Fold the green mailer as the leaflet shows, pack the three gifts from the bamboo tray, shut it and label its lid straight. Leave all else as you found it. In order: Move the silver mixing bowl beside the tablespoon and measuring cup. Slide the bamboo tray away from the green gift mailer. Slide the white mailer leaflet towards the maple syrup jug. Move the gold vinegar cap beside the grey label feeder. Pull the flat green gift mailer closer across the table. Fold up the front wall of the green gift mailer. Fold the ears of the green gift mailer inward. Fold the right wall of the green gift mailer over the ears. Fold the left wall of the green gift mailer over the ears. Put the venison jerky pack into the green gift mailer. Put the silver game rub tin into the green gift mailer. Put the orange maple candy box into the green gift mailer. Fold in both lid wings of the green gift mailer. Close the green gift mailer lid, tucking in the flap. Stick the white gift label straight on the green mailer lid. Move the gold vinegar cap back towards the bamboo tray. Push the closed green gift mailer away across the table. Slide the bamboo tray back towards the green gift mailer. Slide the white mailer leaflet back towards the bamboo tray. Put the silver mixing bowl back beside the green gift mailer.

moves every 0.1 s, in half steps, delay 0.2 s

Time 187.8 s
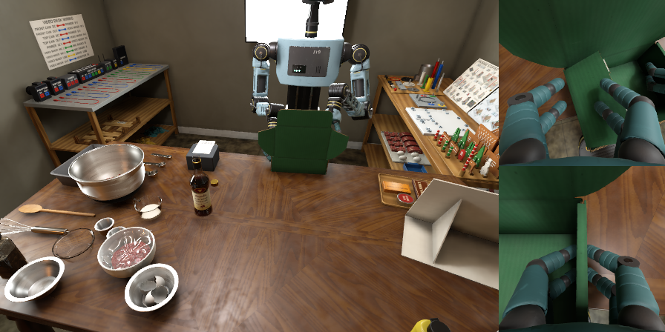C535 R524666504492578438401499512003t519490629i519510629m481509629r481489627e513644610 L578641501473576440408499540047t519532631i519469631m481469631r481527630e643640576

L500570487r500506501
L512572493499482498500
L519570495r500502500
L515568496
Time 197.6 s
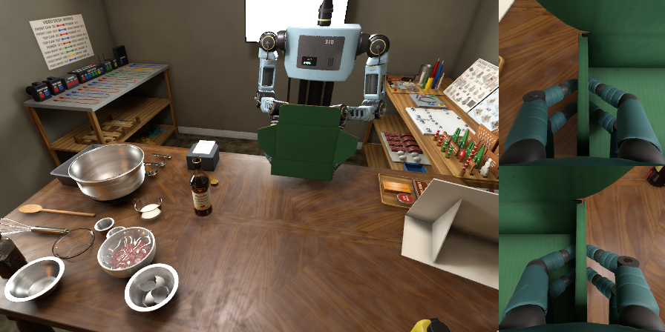C535 R523654478487577437402499519003t519490629i519509629m481509629r481489627e519628588 L580654467487577438402499520006t519512629i519490628m481490628r481511628e645627549

hold
hold
hold
hold
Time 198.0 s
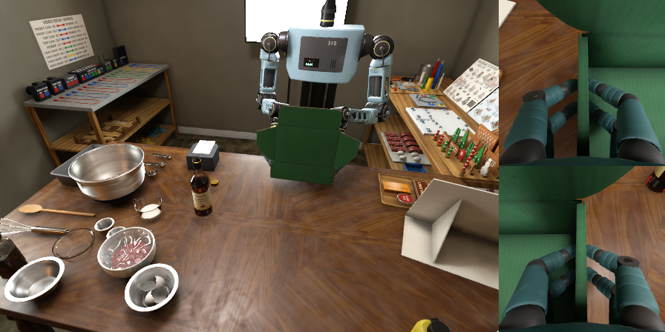C535 R523653475486577437402499520003t519490629i519509629m481509629r481489627e521628584 L579653463486577437402499522006t519512629i519490628m481490628r481511628e646627544

hold
hold
hold
hold
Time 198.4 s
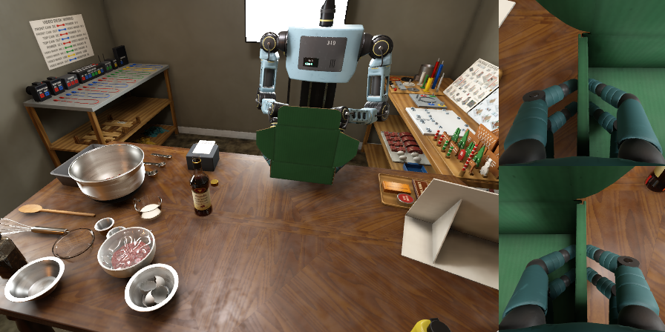C535 R522653475486577437402499520003t519490629i519509629m481509629r481489627e521628584 L579654462486577438402500522006t519512629i519490628m481490628r481511628e646627543

hold
hold
R503526513500508500500 L497526497500508500500
R505552525499516498500 L498552494498516501500
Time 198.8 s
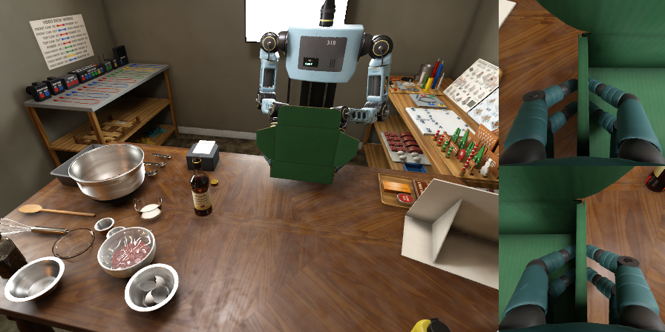C535 R522653475486577437402499520003t519490629i519509629m481509629r481489627e521628584 L579653463486577437402500522006t519512629i519490628m481490628r481511628e646627543

R505568527499516498500 L497568497498516501500
R504566520499512498500 L499564498
R503548510 L501546502m500506498
hold
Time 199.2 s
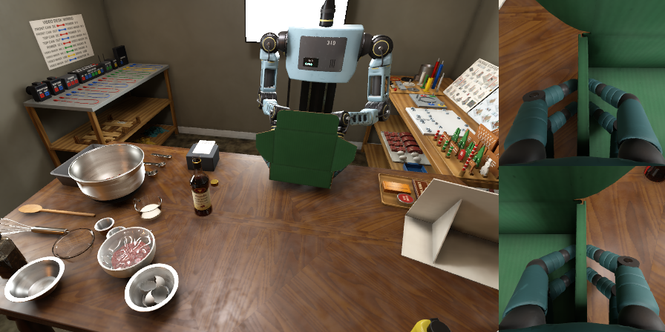C535 R523659477483576438403500526003t519490629i519509629m481509629r481489627e523629587 L579659462482577438404499527006t519512629i519490628m481490628r481511628e648626544

hold
hold
R501500504 L500500503
hold
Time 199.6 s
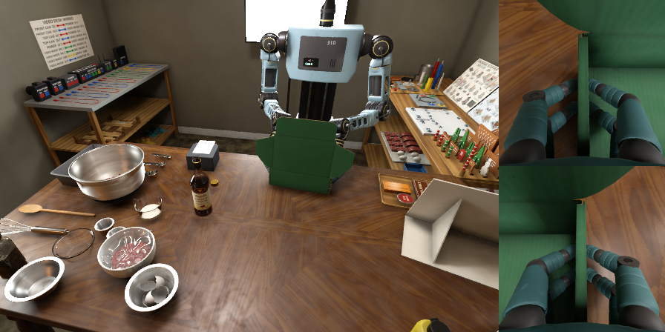C535 R523665478482576438404500528003t519490629i519509629m481509629r481489627e524629588 L579665462481576438404499529006t519512629i519490628m481490629r481511628e648627545

R500500503500500500500t500513494i500482491m500481490r500513494 Lt500498499i500504498m500505498r500495498
R500504503t500504498i500494497m500493497r500505498 L498504501t500499499i500501499m500502499r500498499
R500506503t500499500i500501500m500501500r500499500 L498506501t500501500i500499500m500499500r500501500
Rt500497500i500503500m500503500r500497500 Lt500503500i500497500m500497500r500503500
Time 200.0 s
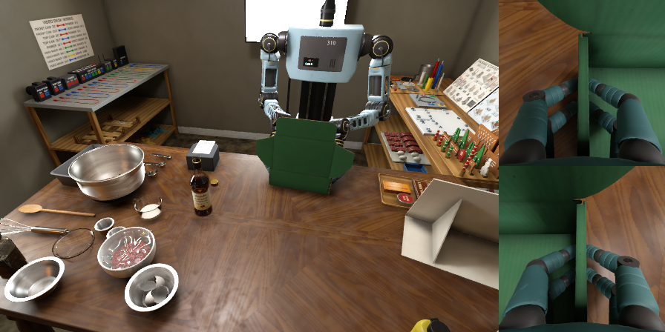C535 R523665478482576438404500528003t519490629i519509629m481509629r481489627e524629589 L579665462481576439404499529006t519512629i519490628m481490629r481511628e648627545

R501506502t500495500i500505500m500505500r500495500 Lt500505500i500495500m500495500r500505500
R500504500t500481501i500519501m500519501r500480502 Lt500518502i500481502m500479502r500519502
R500498503m500519501r500481503 L501498502t500528502i500471502m500471502r500528502
R500478503i500514501m500515501r500487502 L503482503497500500500r500525502
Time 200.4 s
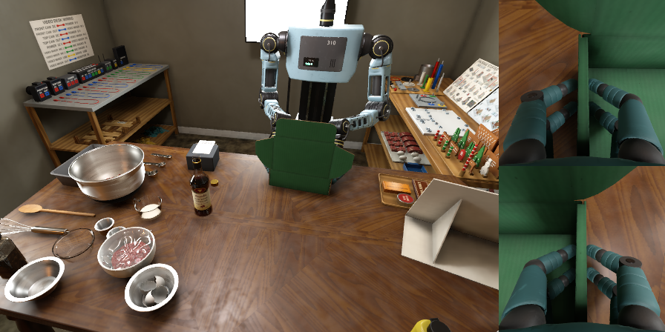C535 R523666478482577438404500528010t519487630i519513629m481512629r481486628e524629588 L578666462481577439404499529012t519515629i519487629m481487629r481514628e648627544

R500452506e496500501 L504460505t500514500i500483501m500484500e508498494
R500412513i500503501r500499501e493500498 L508422509e512496490
R498378520496498501500e490498495 L512390514499502498500r500503500e514494483
R491358521490486501500e474498501 L529372515505512496500t500501500r500502500e525488474
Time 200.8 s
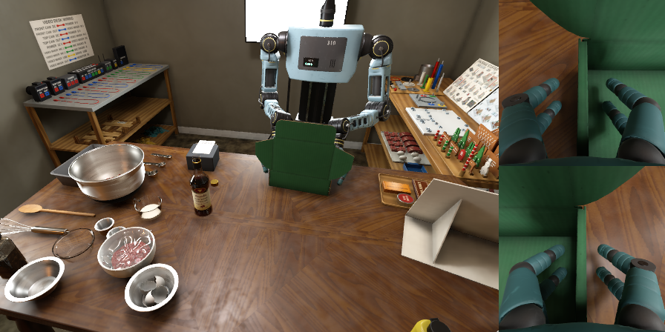C535 R523664478482577438404500528044t519469631i519529630m481530631r481470630e524629588 L579664462481577439404499529065t519541631i519460631m481460631r481540631e648627544

R479356515482470500500e451496507 L549372511511524491500e539480459
R463370502469448497500 L574398501520546486500
R450388490459430495500 L595426488527562480500
R442402481451416494500 L619456480535572476500
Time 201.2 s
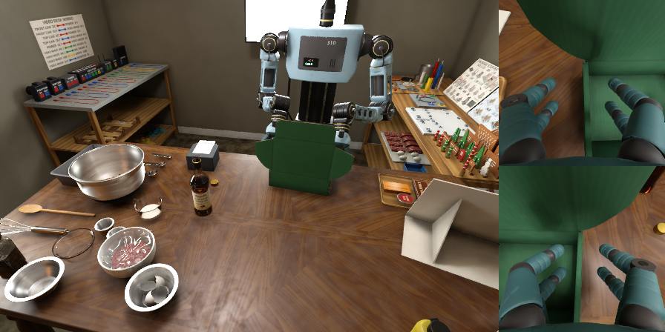C535 R522644481486574434403501522046t519469631i519531631m481531631r481469631e521629589 L582647464479578441406500533070t519543631i519457631m481457631r481543631e652625541

R439406478445410494500 L638472475541568474500
R435408476444410492500 L655486476542546478500
R431408474443412491500e378436485 L668498479540518479500
R426408471443412491500e411446450 L675510484537488482500
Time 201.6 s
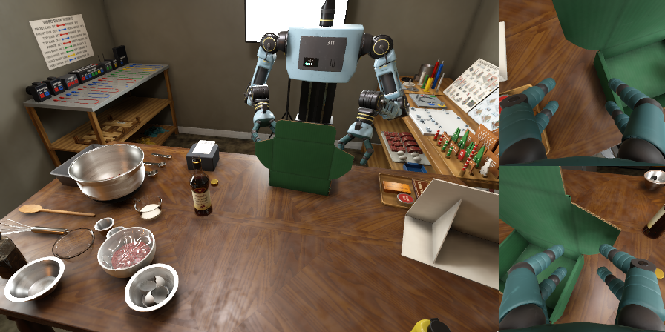C535 R515629478517559421402504482046t519469631i519531631m481531631r481469631e502625593 L598639462473588462422503562070t519543631i519457631m481457631r481543631e664618532

R426410471443416491500 L679520486534468482500
R445426478454438492500 L678526488533456480500
L679530486532450479500
R487474498 L677532487529448478500
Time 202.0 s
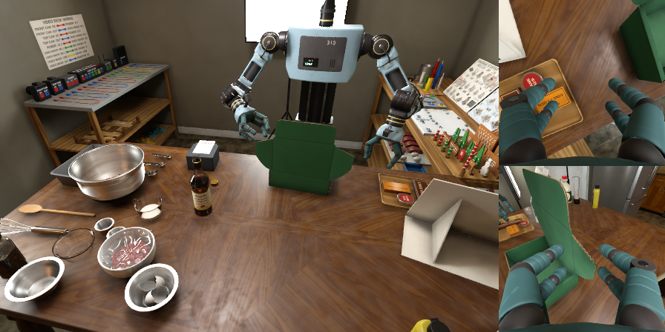C535 R505615473560533427424495435046t519469631i519531631m481531631r481469631e485615585 L627640459482597483422497562070t519543631i519457631m481457631r481543631e676610530

L671534489527450480500
R500496503497498500500 L653546489520462483500
R500498503 L625556487515474487500
L583548490
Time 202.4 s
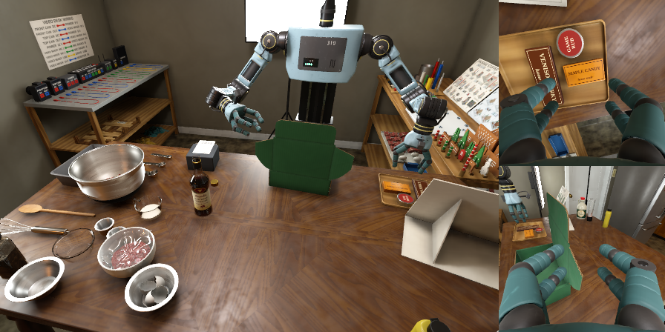C535 R503610472568525431431490428046t519469631i519531631m481531631r481469631e485614583 L650645457493600494409497542070t519543631i519457631m481457631r481543631e680607531

L546530495503492495500
hold
L507504502
hold
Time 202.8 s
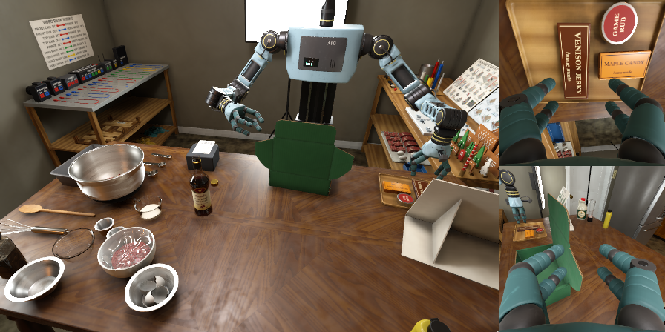C535 R503610472568525431431490428046t519469631i519531631m481531631r481469631e485614582 L666652455498600500405498532070t519543631i519457631m481457631r481543631e681605530

hold
L509520514t500496500i500504500m500504500r500496500
L517542523500500497500m500505500r500495500e511502522
L519560526m500504500r500496500
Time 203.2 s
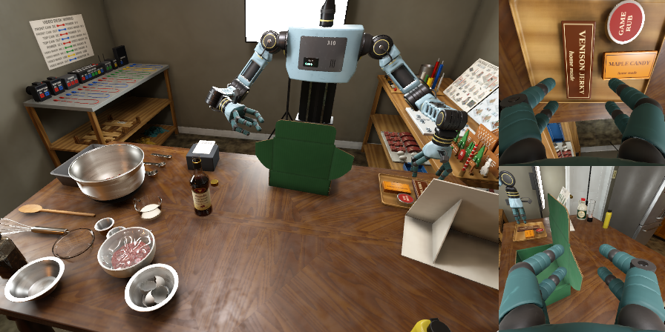C535 R503610472568525431431490428046t519469631i519531631m481531631r481469631e485614582 L667653455499600500405499531070t519543631i519457631m481457631r481543631e682605530

L515566521t500496500i500505500m500506500r500494500
L509562514t500499500i500501500m500501500r500499500
L502554506
L500544503m500498500
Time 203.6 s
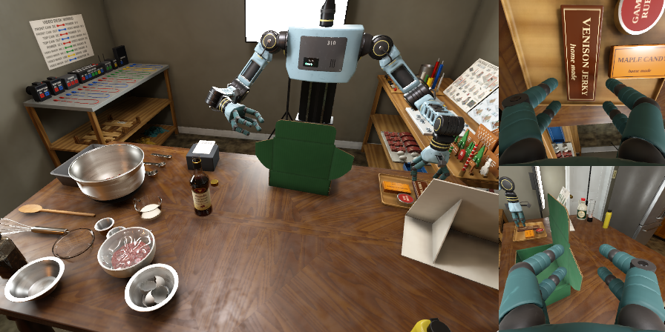C535 R503610472568525431431490428046t519469631i519531631m481531631r481469631e485614582 L669660458500600500405500531062t519539631i519461631m481461631r481539631e683606533

L500534503
L500522503
hold
hold
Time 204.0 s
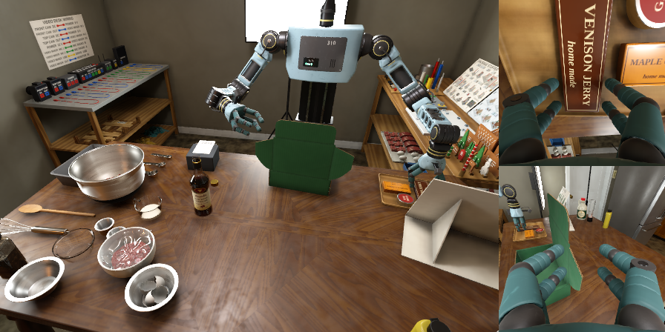C535 R503610472568525431431490428046t519469631i519531631m481531631r481469631e485614582 L669668458500600500405500531061t519538631i519461631m481461631r481538631e681608534

L500500503
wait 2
Lt500490500i500511500m500511500r500490500
Lt500496500i500506500m500506500r500494500
Lt500491499i500513498m500513498r500487498
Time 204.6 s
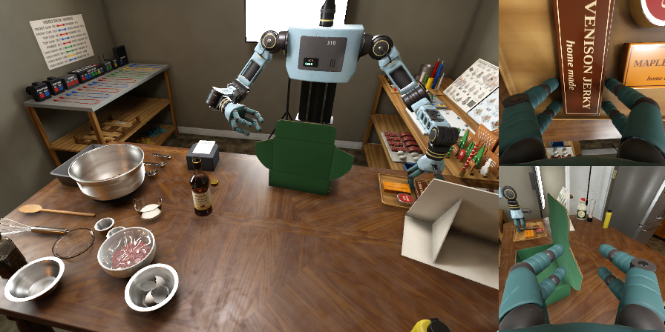C535 R503610472568525431431490428046t519469631i519531631m481531631r481469631e485614582 L669669458500600500405500531061t519538631i519461631m481461631r481538631e681608534

Lt500490498i500516497m500517497r500484497
L500484503
L500454503
L493420504500510500500
L481392508500528500500
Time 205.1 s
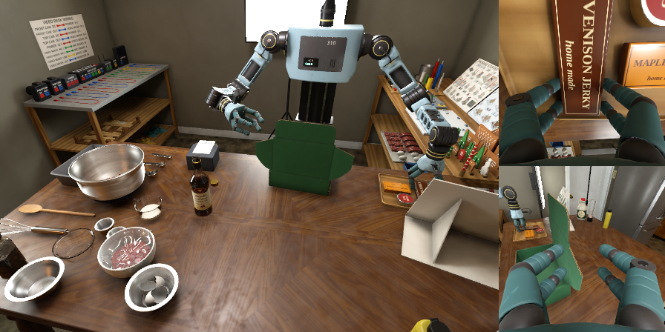C535 R503610472568525431431490428046t519469631i519531631m481531631r481469631e485614582 L669669459500600500405500531051t519533631i519466631m481466631r481533631e681608534

L458380515500550500500
L435380519500574500500
L400396521501586502500e515462469
L362426525501588502500e498470454
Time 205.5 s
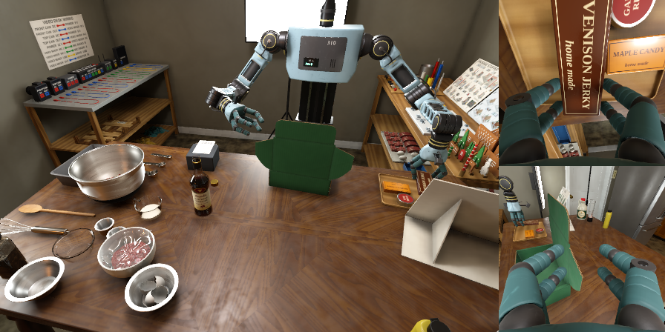C535 R503610472568525431431490428046t519469631i519531631m481531631r481469631e485614582 L667655459501600500409501541051t519533631i519466631m481466631r481533631e684605534

L330454528501584502500e478478440
L310476529501576502500e450498432
L300488530501572502500e430504423
L296494528501568502500e407512421
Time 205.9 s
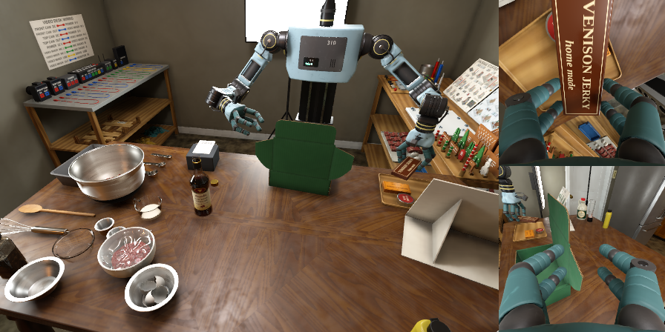C535 R503610472568525431431490428046t519469631i519531631m481531631r481469631e485614582 L649643462501600499435501576051t519533631i519466631m481466631r481533631e685600529

L293496528501568502500e396506417
L293496528500568503500e379506421
L293496528500568503500e365504430
L293496528500568503500
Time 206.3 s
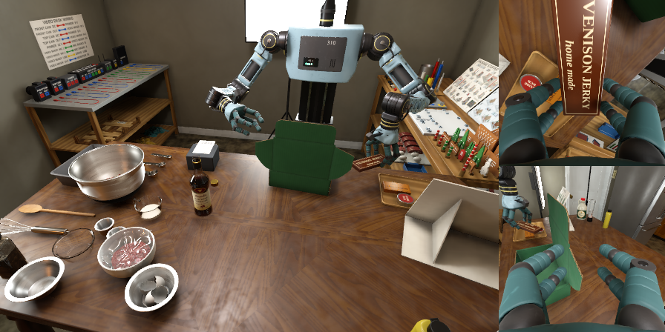C535 R503610472568525431431490428046t519469631i519531631m481531631r481469631e485614582 L619642466501600500467500594051t519533631i519466631m481466631r481533631e673602517

L293496528500568503500
L295498526498568501500
L323516523497558503500
L372550516497542503500
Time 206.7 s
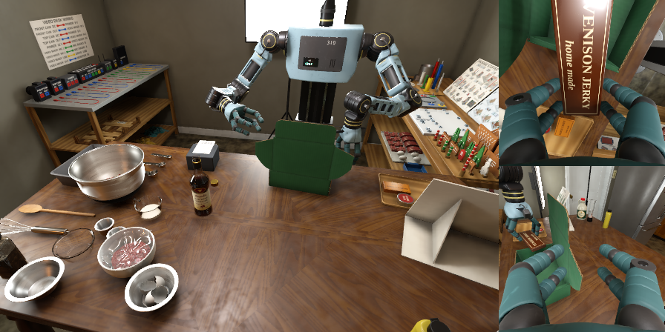C535 R503610472568525431431490428046t519469631i519531631m481531631r481469631e485614582 L588642469501600501501499600051t519533631i519466631m481466631r481533631e652602507

L427582509497526503500
L469604503
L492608499
L502598499
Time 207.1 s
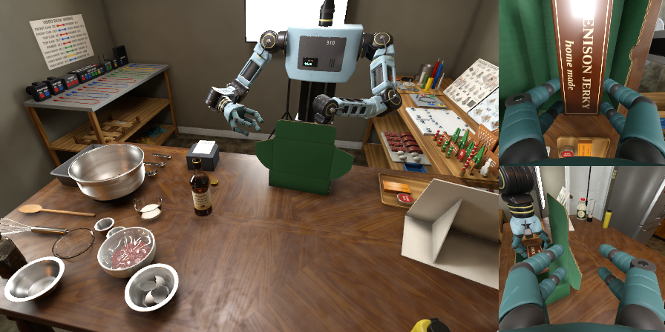C535 R502611472568525431431490428046t519469631i519531631m481531631r481469631e485614583 L565648471502600500527499596051t519533631i519466631m481466631r481533631e633601505

L502582499
L501566502
L501546502
hold
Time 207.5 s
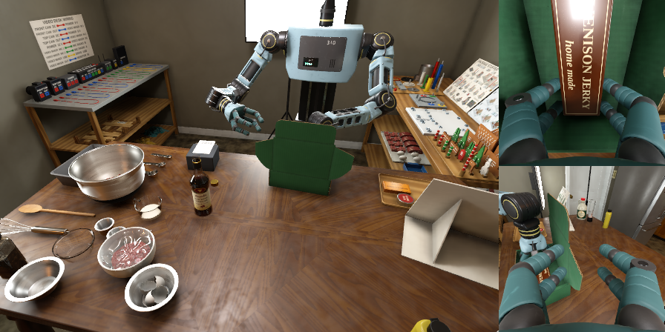C535 R502610472568525431431490428046t519469631i519531631m481531631r481469631e485614582 L564663471501600500529499596051t519533631i519466631m481466631r481533631e630605508

L504512502
hold
hold
hold
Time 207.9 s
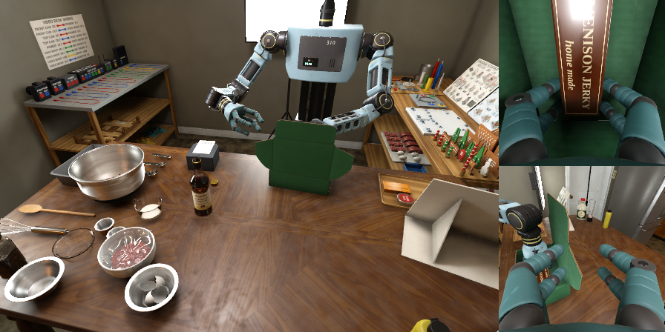C535 R502610472568525431431490428046t519469631i519531631m481531631r481469631e485614582 L564669471501600500529500596051t519533631i519466631m481466631r481533631e630606509

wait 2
L503498503
L505496506
L505494506
hold
L504496505
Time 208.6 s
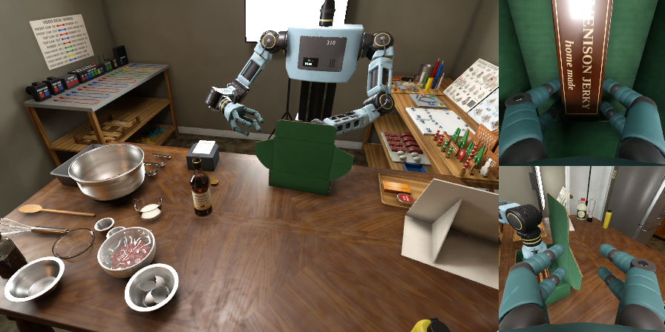C535 R502610472568525431431490428046t519469631i519531631m481531631r481469631e485614582 L564669472501600499529500596051t519533631i519466631m481466631r481533631e630606509

L503498503501500502500
hold
hold
hold
Lt500496500i500507499m500508499r500492499
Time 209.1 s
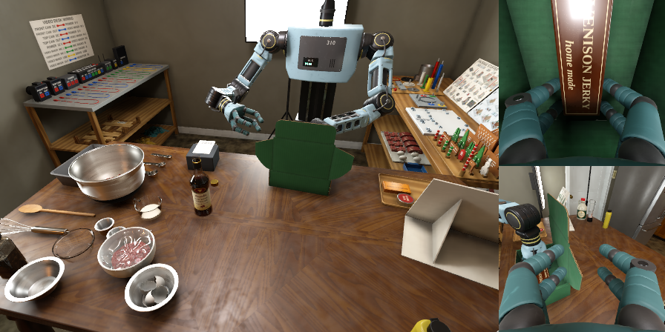C535 R502610472568525431431490428046t519469631i519531631m481531631r481469631e485614582 L564669472500600500529500596051t519533631i519466631m481466631r481533631e631606509

Lt500499500i500499500m500499500r500499500
Lt500502500i500498500m500498500r500502500
Lt500504500i500496500m500496500r500504500
Lt500506500i500495500m500495500r500506500
hold
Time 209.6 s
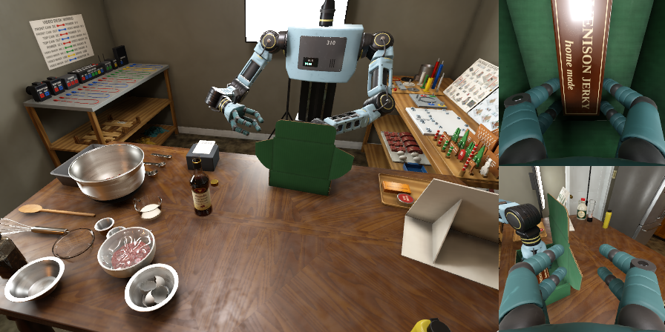C535 R502610472568525431431490428046t519469631i519531631m481531631r481469631e485614582 L564669472500600500529500596054t519534631i519464631m481464631r481534631e631606509

Li500498500m500498500
hold
hold
hold
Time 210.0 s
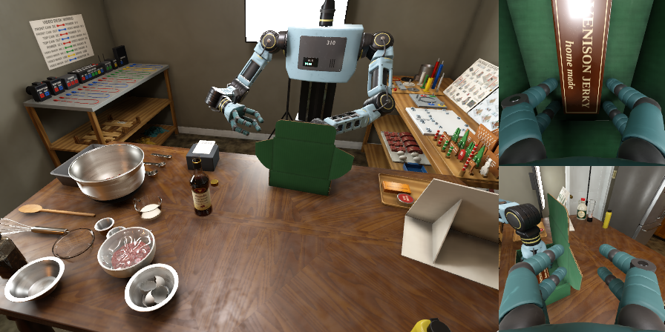C535 R502610472568525431431490428046t519469631i519531631m481531631r481469631e485614582 L564669472500600500529500596064t519540631i519460631m481460631r481540631e631606509

L501484502
L501460502
L503424503
L504386505
L524370501
L558372491
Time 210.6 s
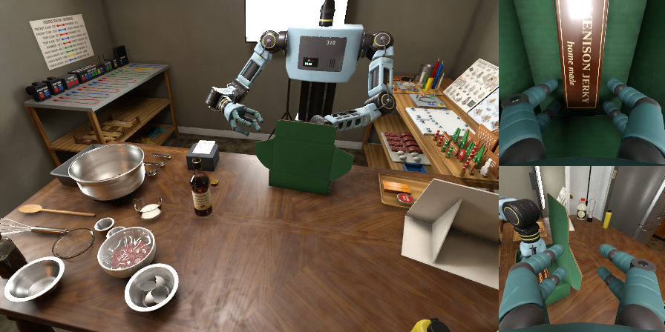C535 R502610472568525431431490428046t519469631i519531631m481531631r481469631e485614582 L564664472500600500529500596064t519540631i519460631m481460631r481540631e631606509

L606398476
L649432463
L682462452
L698478446
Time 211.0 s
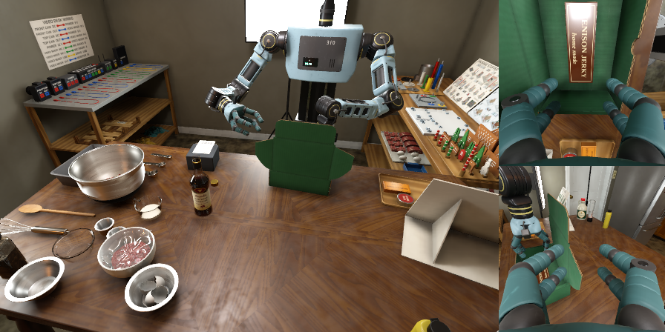C535 R502610473569525431431490428046t519469631i519531631m481531631r481469631e485614582 L570645471499600499529501596064t519540631i519460631m481460631r481540631e638602505

L698486443500488497500
L687490442500468497500
L660492444500444497500
L627494448502426499500
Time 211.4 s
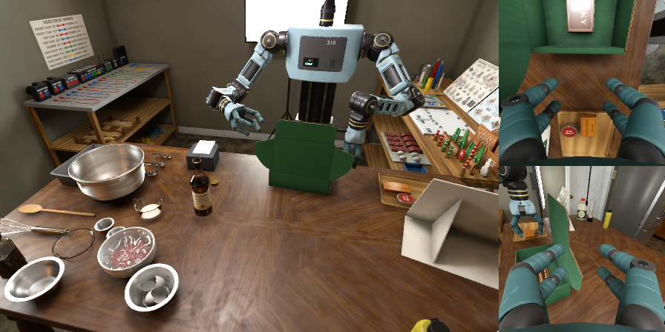C535 R503610472569525431431490428046t519469631i519531631m481531631r481469631e485614582 L597641463499600499528501596064t519540631i519460631m481460631r481540631e659600507

L595496454502412499500e532486507
L573498459500404497500
L559498461500400497500
L553498463499398498500
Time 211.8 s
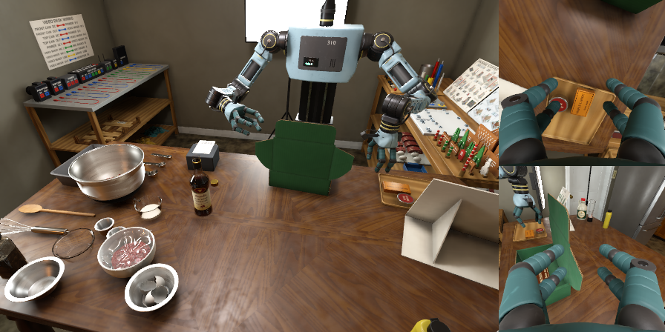C535 R503610472568525431431490428046t519469631i519531631m481531631r481469631e485614582 L619640455499600500495500600064t519540631i519460631m481460631r481540631e670597511

L548498464499398498500
L548498464499398498500
L550504463499398498500
L556516461499398498500
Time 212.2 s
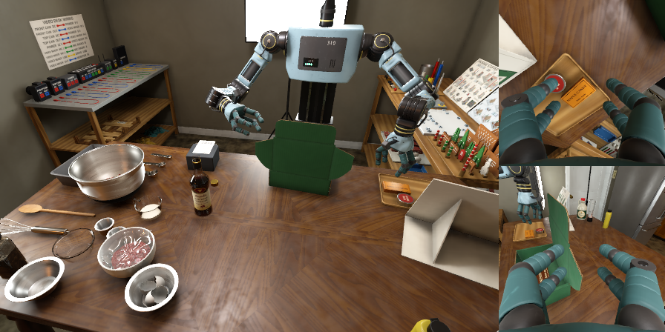C535 R503610472568525431431490428046t519469631i519531631m481531631r481469631e485614582 L628640448500600501445500583064t519540631i519460631m481460631r481540631e671597511

L560540463499412498500
L565572469499438498500
L556578479499464498500
L538560489
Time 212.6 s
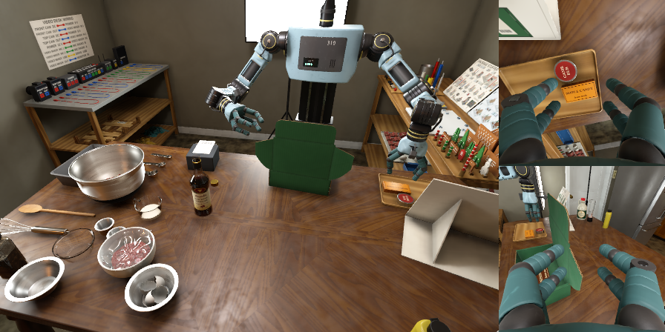C535 R503610472568525431431490428046t519469631i519531631m481531631r481469631e485614582 L636642442500600501410500544064t519540631i519460631m481460631r481540631e669598510

hold
L507512499497498500500
hold
hold
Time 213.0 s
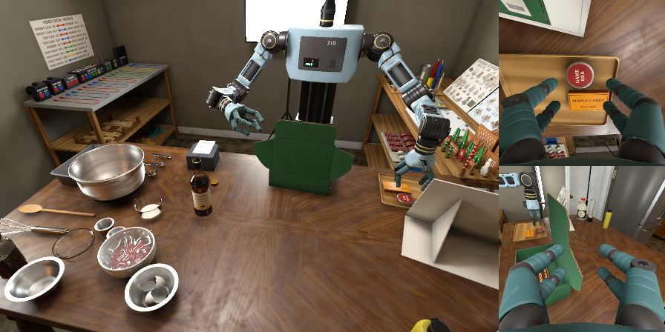C535 R503610472568525431431490428046t519469631i519531631m481531631r481469631e485614582 L643651439500600501404500529064t519540631i519460631m481460631r481540631e668599511

hold
L500526497t500499500i500501500m500501500r500499500
L499552493
L499576493
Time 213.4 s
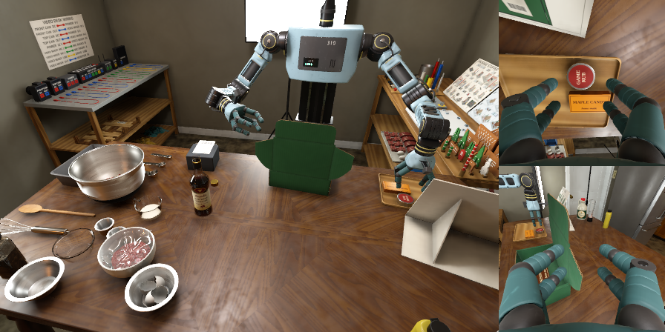C535 R503610472568525431431490428046t519469631i519531631m481531631r481469631e485614582 L643652439500600500404500529064t519540631i519460631m481460631r481540631e669599511

L499580496
L500570500
L500552503
L501532504497500500500
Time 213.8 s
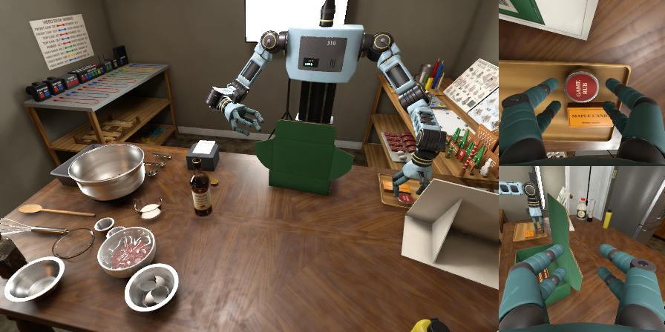C535 R503610472568525431431490428046t519469631i519531631m481531631r481469631e485614582 L643663437500600501404500528062t519539631i519461631m481461631r481539631e665601511

hold
L500506503
hold
hold
